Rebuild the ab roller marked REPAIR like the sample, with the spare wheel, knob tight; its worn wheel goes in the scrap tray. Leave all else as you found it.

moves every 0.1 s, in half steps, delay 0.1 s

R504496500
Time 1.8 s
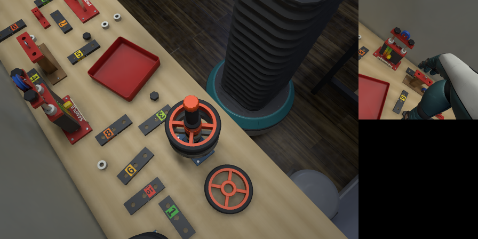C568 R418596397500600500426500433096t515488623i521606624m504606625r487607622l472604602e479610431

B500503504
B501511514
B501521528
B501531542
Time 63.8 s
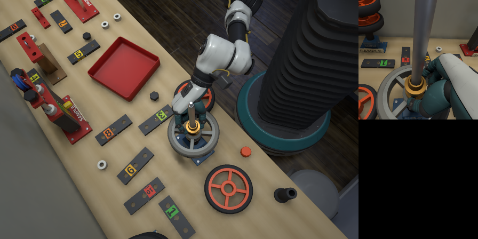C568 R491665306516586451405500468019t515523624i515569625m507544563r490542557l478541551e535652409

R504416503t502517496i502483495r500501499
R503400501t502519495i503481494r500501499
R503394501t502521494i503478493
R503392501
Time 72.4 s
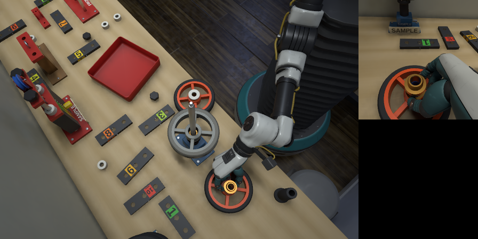C568 R518698268512586450403500477018t514523624i515568625m507545563r490543556l478542551e571655371

R503506501500506500500
R501508502
R502506504
hold
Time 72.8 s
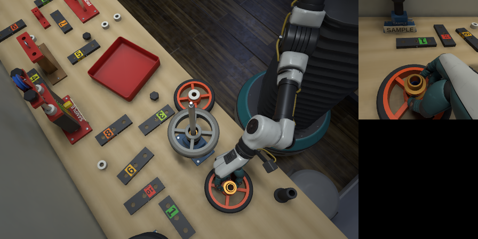C568 R518699268509586450402500481018t514523624i515568625m507545563r490543556l478542551e573655370

hold
R503500501t501511498i502489498
Rt499500500i500500501
Rt500498500i500502500
Rt500496500i500504500
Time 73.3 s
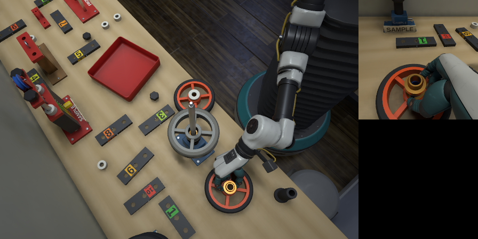C568 R518700269510586450402500481019t515522625i515569625m507545563r490543556l478542551e572655370

Rt500490499i500510499m500499503r500499502l500499501
Rt499486500i500515500m500499506r500497503l500500503
Ri500512500r500498506l500499503
Rt500496500i500505500m500500506r500499504l501498506
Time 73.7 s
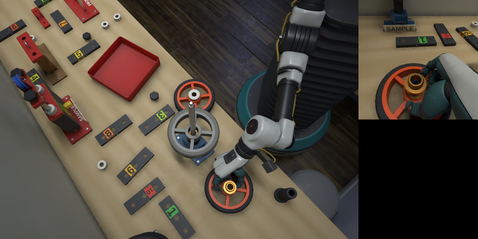C568 R518700269510586450402500481033t515513624i515579625m507544565r490542558l478541552e572655370

Rm499500505
Rt501502500m499499505r500500502
R503486501r500500502l500500502
R503468501t500501500r500500502
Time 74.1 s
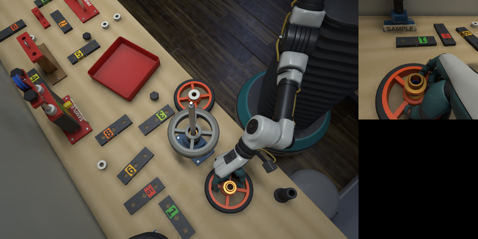C568 R518700269510586450402500481039t515509624i515584625m506544573r490540562l478539558e573655371

R501444502r500500502
R501420502500498500500r500500502l501500501
R500402504500494500500r500500502
R499394507500490500500
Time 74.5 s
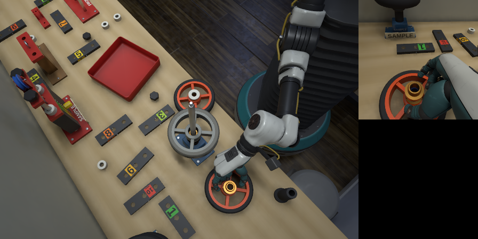C568 R518690269510586450402500481038t515510624i515584625m506543574r490540565l478539559e573655371

R497394511502486499500
R496390514500480500500
R497392515500476500500
R497392515500474500500
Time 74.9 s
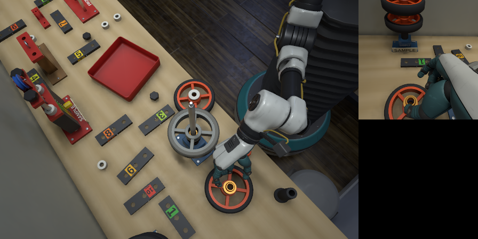C568 R517668271515586451404500471038t515510624i515584625m506543574r490540566l479539560e569654370

R495390516500474500500
R495394516500474500500
R495390516500472500500
R497392515502472499500
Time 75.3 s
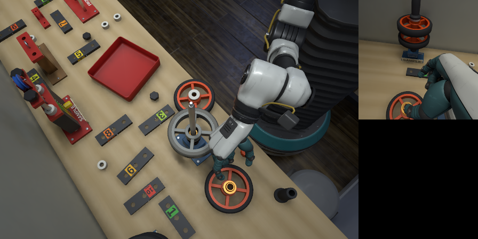C568 R516645274524586455412500453038t515510624i515584625m506543574r490540566l479539560e559649367

R497394515500474500500
R497400515500476500500
R498418513500480500500
R499438510500486500500
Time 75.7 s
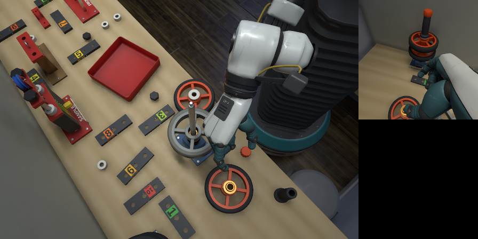C568 R516624277532586460422500437038t515510624i515584625m506543574r490540566l479539560e547639363

R501462506500490500500
R502482504
hold
hold
